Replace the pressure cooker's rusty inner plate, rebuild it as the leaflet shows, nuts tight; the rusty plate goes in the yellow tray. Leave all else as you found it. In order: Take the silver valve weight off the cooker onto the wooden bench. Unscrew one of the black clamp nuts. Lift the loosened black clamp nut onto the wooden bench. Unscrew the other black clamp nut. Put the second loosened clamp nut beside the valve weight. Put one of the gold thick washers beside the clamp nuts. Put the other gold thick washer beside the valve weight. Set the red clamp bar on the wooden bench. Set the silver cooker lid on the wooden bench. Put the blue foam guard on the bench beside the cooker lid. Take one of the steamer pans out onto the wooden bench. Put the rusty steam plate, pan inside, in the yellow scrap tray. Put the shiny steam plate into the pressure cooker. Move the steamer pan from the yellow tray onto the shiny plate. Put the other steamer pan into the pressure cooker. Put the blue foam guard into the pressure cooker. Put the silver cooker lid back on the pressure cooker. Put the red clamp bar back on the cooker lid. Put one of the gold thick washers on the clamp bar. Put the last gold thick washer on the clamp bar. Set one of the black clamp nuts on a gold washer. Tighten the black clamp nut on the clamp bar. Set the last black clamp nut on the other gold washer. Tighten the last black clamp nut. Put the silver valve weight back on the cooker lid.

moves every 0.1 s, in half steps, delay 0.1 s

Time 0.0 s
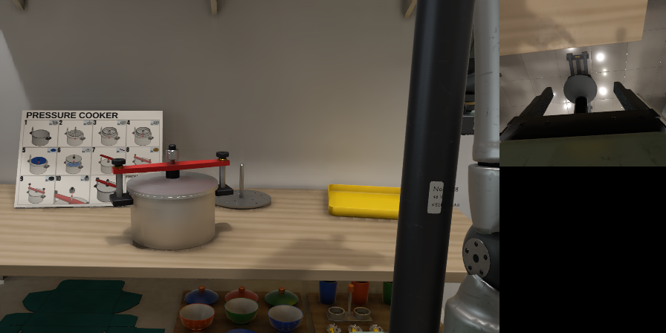C514 R601571513500600500600500500110e581477432

hold
R500494500
R500482500e500482500
R500466500e500464500
R500454500e500456500
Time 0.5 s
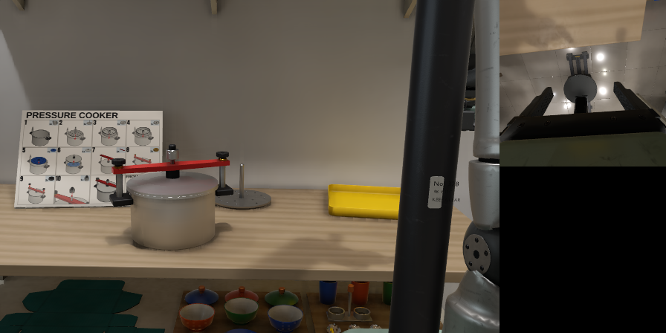C514 R601567513500600500600500500110e581476431

R500448500e501456496
R500454500e501458499
R500460500e500460500
R500464500e499460501
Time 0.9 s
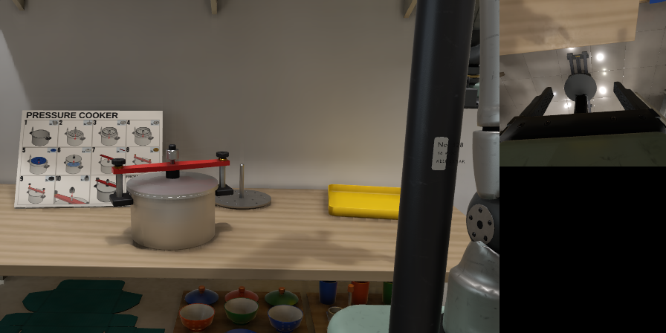C514 R601557513500600500600500500110e581466431

R500474500e497462506
hold
hold
hold
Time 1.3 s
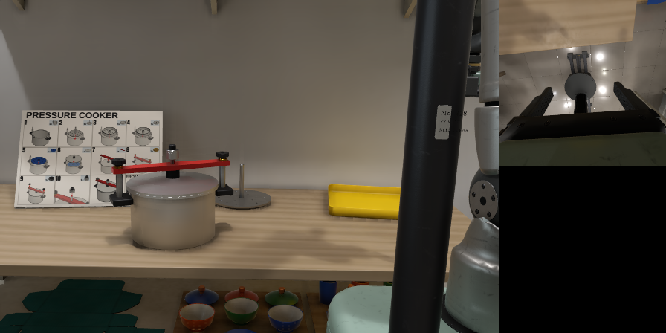C514 R601553513500600500600500500110e581459432

hold
hold
B502500500
B509500500
B521500500
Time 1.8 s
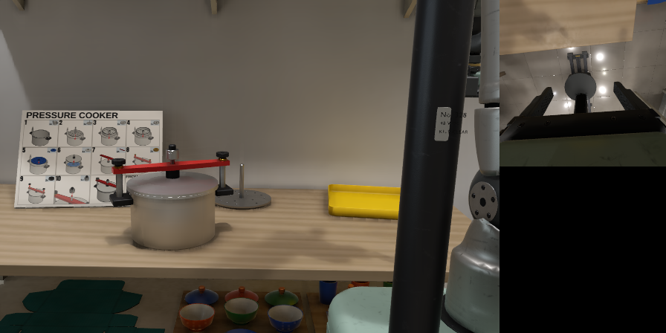C514 R601553513500600500600500500110e581459432

B535501500
B546501499
B554500499
B559501499
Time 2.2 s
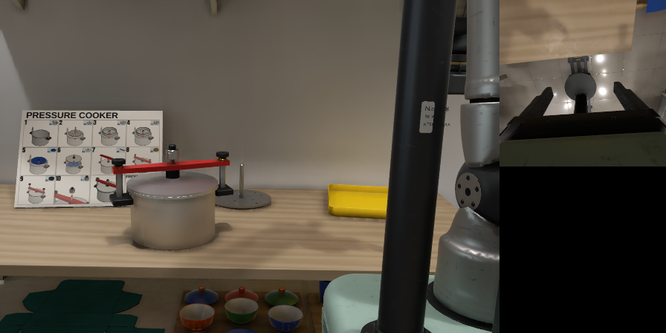C514 R601553527500600500600500500110e581459446

B561501500
B559500500
B554501499
B546501499
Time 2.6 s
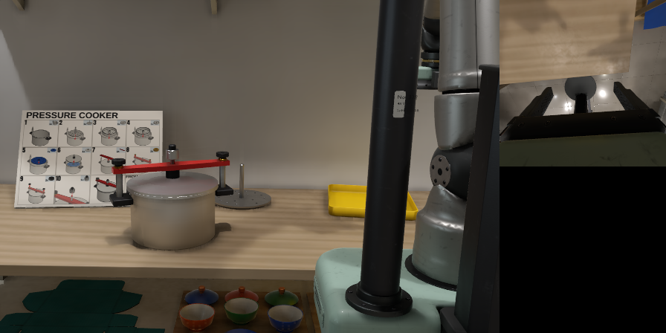C514 R601553554500600500600500500110e581459472

B536500500
B520500500
hold
hold
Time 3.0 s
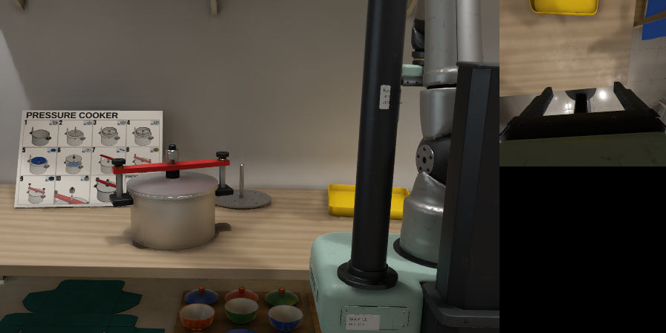C514 R601553570500600500600500499110e581459489

hold
hold
hold
hold
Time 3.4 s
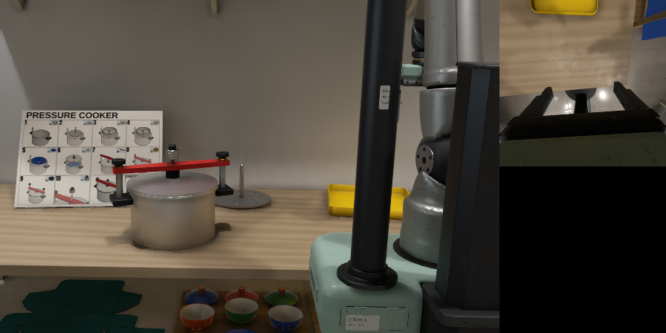C514 R601553569500600500600500499110e581459488

hold
R477496501500496500500
R452490502500492500460
R425490501500492500460
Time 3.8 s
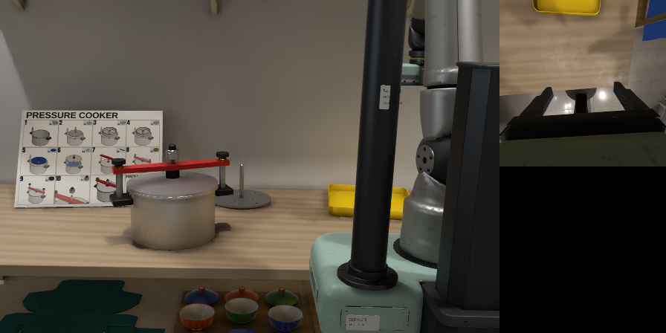C514 R598552569500600500600500501110e581459488

R405496502500492500460
R395500501500492500477
R394500502500492500500
R394500502500492500500
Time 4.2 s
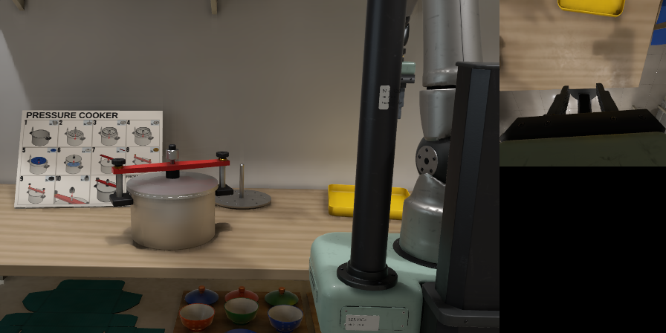C514 R577551569500600500600500508047e578459485

R394502502500492500500
R394502502499492501500
R395502504499492501500
R395504504500494500500
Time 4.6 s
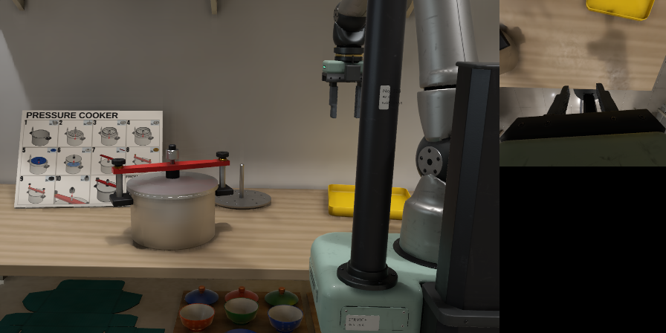C514 R554551570500600500599500514047e573460487

R394504502501494501500
R395504501501492501500
R395506501501492501500
R394506502500494500500
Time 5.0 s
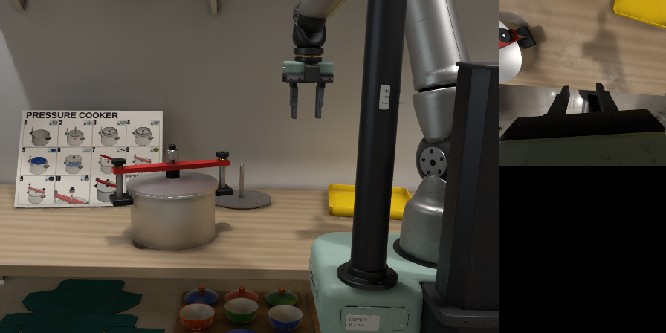C514 R530552570500600500598500519047e566462492

R394506502499494501500e447522524
R395506504499492501500
R394506502501492501500
R397506502501494501500
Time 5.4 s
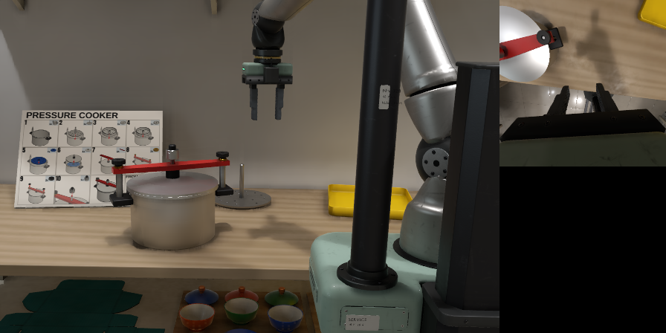C514 R507554571500600499597500524047e554467497

R397508502500494500500
R394510502500492500500
R394510502501492501500
R397508502501492501500
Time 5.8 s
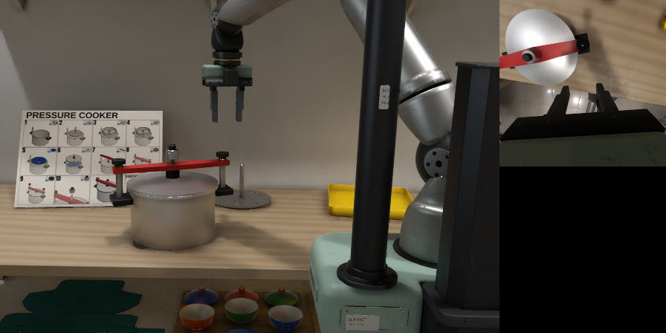C514 R483555571500600500596500529047e542475503

R397510502500492500500
R395512504500492500500
R398514501500492503500
R421516500500492503500
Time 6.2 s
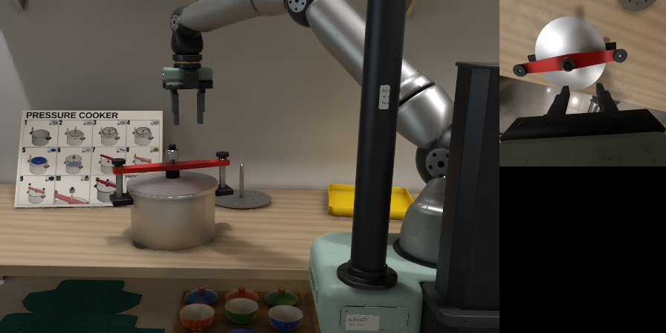C514 R460557572501600500594499535047e528488510

R446516502500492500500
R472510501
hold
hold
